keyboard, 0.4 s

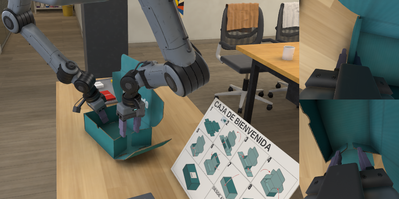R -65 619 1061, -6 99 8, 82 0 57, 49. L -192 674 1259, 28 92 26, 58 5 -81, 19. Base. Camera 706, 1 42 91, 100 -2 0

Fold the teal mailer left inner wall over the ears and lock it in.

R> z2 L> a5 w5 k3 e1 l2 x19
